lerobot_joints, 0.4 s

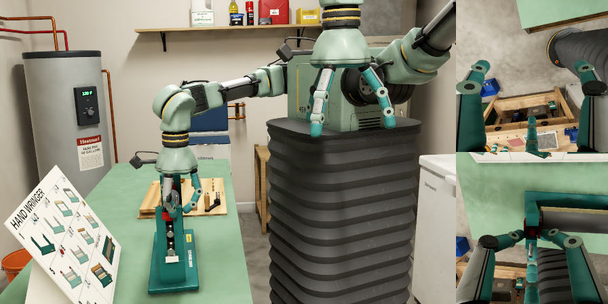R joints 82 -3 -82 70 -140 115 -14, 521 93 199, 3 0 -100, -67 -74 -2, 26, tips 0 -23 147, 19 12 147, -15 9 145. L joints 5 125 6 119 -84 99 -94, 317 413 426, 0 0 -100, 0 -100 0, 142, tips 0 82 147, 71 -41 147, -71 -41 147. Torso joints 504. Base. Camera 747 994 539, -36 -91 -22, -93 37 -3
{"right_j1.pos": 81.6, "right_j2.pos": -3.2, "right_j3.pos": -82.3, "right_j4.pos": 70.5, "right_j5.pos": -140.4, "right_j6.pos": 115.3, "right_j7.pos": -13.8, "right_grip.pos": 18, "right_thumb_x.pos": 0.0, "right_thumb_y.pos": -22.7, "right_thumb_z.pos": 146.7, "right_index_x.pos": 19.1, "right_index_y.pos": 11.8, "right_index_z.pos": 146.7, "right_middle_x.pos": -15.3, "right_middle_y.pos": 8.9, "right_middle_z.pos": 144.8, "left_j1.pos": 4.5, "left_j2.pos": 125.2, "left_j3.pos": 6.2, "left_j4.pos": 118.7, "left_j5.pos": -84.4, "left_j6.pos": 99.1, "left_j7.pos": -93.5, "left_grip.pos": 100, "left_thumb_x.pos": 0.0, "left_thumb_y.pos": 82.0, "left_thumb_z.pos": 146.6, "left_index_x.pos": 71.1, "left_index_y.pos": -41.0, "left_index_z.pos": 146.5, "left_middle_x.pos": -71.1, "left_middle_y.pos": -41.0, "left_middle_z.pos": 146.5, "t1.pos": 504.0, "forward.pos": 0.0, "left.pos": 0.0, "turn_left.pos": 0.0}

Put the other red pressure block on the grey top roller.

{"right_j1.pos": 79.4, "right_j2.pos": -3.2, "right_j3.pos": -83.1, "right_j4.pos": 70.1, "right_j5.pos": -141.1, "right_j6.pos": 113.0, "right_j7.pos": -13.0, "right_grip.pos": 8, "right_thumb_x.pos": 0.0, "right_thumb_y.pos": -19.2, "right_thumb_z.pos": 144.7, "right_index_x.pos": 15.6, "right_index_y.pos": 6.5, "right_index_z.pos": 144.6, "right_middle_x.pos": -15.5, "right_middle_y.pos": 8.2, "right_middle_z.pos": 144.3, "left_j1.pos": 4.6, "left_j2.pos": 125.2, "left_j3.pos": 6.2, "left_j4.pos": 118.7, "left_j5.pos": -84.4, "left_j6.pos": 99.1, "left_j7.pos": -93.5, "left_grip.pos": 100, "left_thumb_x.pos": 0.0, "left_thumb_y.pos": 82.0, "left_thumb_z.pos": 146.6, "left_index_x.pos": 71.1, "left_index_y.pos": -41.0, "left_index_z.pos": 146.5, "left_middle_x.pos": -71.1, "left_middle_y.pos": -41.0, "left_middle_z.pos": 146.5, "t1.pos": 504.0, "forward.pos": 0.1, "left.pos": 0.1, "turn_left.pos": 0.0}
